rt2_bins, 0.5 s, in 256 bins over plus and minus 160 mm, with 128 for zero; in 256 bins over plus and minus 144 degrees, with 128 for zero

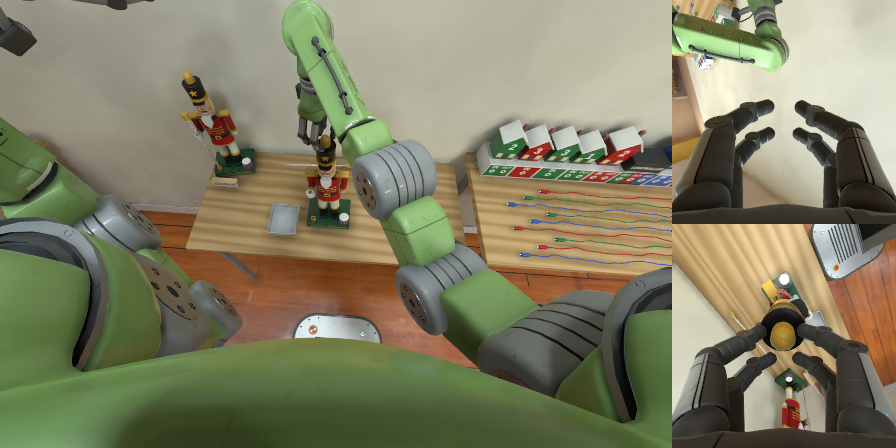R 578 85 423, -1 -3 -100, -87 50 -1, 34, tips 18 -27 147, 18 23 146, -18 17 145, -18 -17 145. L 434 238 821, 73 -61 -30, 67 72 19, 22, tips 18 19 146, 18 -19 147, -18 -18 146, -18 19 147. Base. Camera 96 8 927, 43 3 -90, 8 -100 0

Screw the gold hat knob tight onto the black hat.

0 124 118 130 129 127 179 202 128 132 129 128 125 129 128 126 129 128 131 129 128 128 128 128 128 128 210 128 128 128 128 128 128 128 128 128 128 128 128 128 128 128
